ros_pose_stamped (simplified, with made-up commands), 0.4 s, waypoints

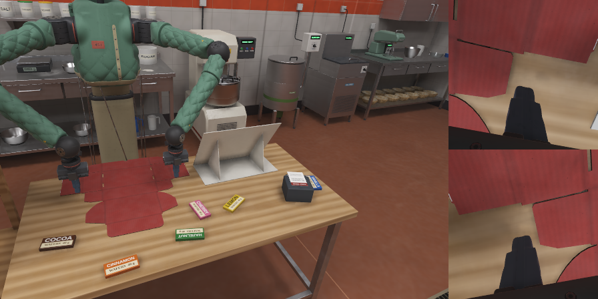R 804 -217 52, 0 0 -100, 4 100 0, 0. L 820 213 53, 0 0 -100, 3 100 0, 0. Base. Camera 1964 -63 841, -80 36 -48, 38 92 6
right_pose: {position: {x: 0.8042, y: -0.2174, z: 0.0519}, orientation: {x: -0.018, y: -1.000, z: 0.001, w: 0.000}}
right_gripper: {position: 0.0000}
left_pose: {position: {x: 0.8197, y: 0.2127, z: 0.0526}, orientation: {x: -0.016, y: -1.000, z: -0.001, w: 0.002}}
left_gripper: {position: 0.0000}
base: {forward: 0.0000, left: 0.0000, turn_left: 0.000}

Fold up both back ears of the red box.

right_pose: {position: {x: 0.8051, y: -0.2178, z: 0.0111}, orientation: {x: -0.019, y: -1.000, z: 0.001, w: 0.000}}
right_gripper: {position: 0.0002}
left_pose: {position: {x: 0.8200, y: 0.2126, z: 0.0112}, orientation: {x: -0.021, y: -1.000, z: -0.001, w: 0.001}}
base: {forward: 0.0001, left: -0.0003, turn_left: 0.000}
